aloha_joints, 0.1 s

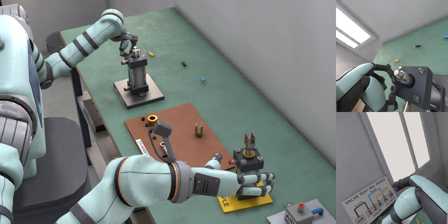R joints -26 77 43 129 70 -52 124, 410 -419 491, 72 57 -39, 63 -77 4, 81, tips 13 -10 103, 18 89 104, 3 90 105. L joints 2 28 23 108 37 -115 83, 359 535 165, 0 0 -100, -43 -90 0, 3, tips 7 -27 91, 24 -48 92, 5 -38 58. Torso joints 426. Base. Camera 161 -938 1066, 18 76 -62, 97 -25 -3
[0.043, 0.481, 0.398, 1.887, 0.653, -2.011, 1.451, 0.04, 0.007, -0.027, 0.091, 0.024, -0.048, 0.092, 0.005, -0.038, 0.058, -0.451, 1.348, 0.744, 2.258, 1.218, -0.905, 2.163, 1.00, 0.013, -0.010, 0.103, 0.018, 0.089, 0.104, 0.003, 0.090, 0.105, 0.426, 0.000, 0.000, 0.000]

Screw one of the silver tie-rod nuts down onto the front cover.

[0.043, 0.482, 0.398, 1.888, 0.653, -2.010, 1.451, 0.09, 0.012, -0.024, 0.090, 0.020, -0.052, 0.091, 0.005, -0.038, 0.057, -0.451, 1.347, 0.744, 2.258, 1.218, -0.905, 2.163, 1.00, 0.013, -0.010, 0.103, 0.018, 0.089, 0.104, 0.003, 0.090, 0.105, 0.426, 0.000, 0.000, 0.000]
